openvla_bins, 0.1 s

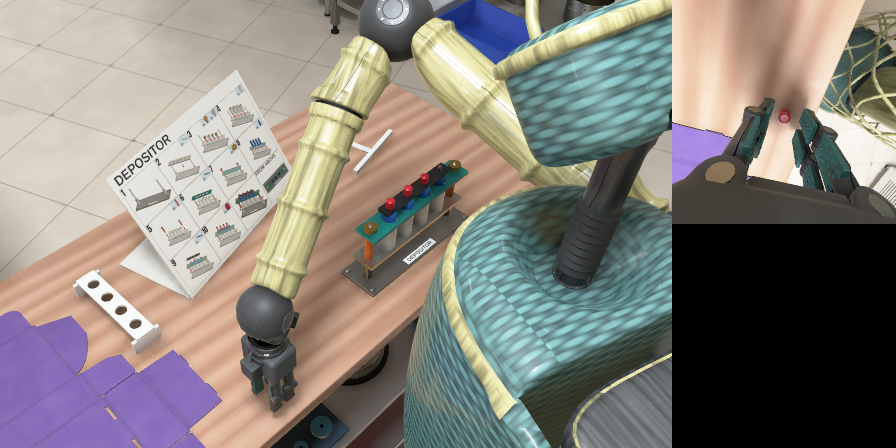R -112 292 1186, -2 69 73, 71 52 -47, 36. Base. Camera 1106, 2 -69 -72

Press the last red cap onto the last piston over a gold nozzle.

127 132 132 128 128 128 81 128 128 128
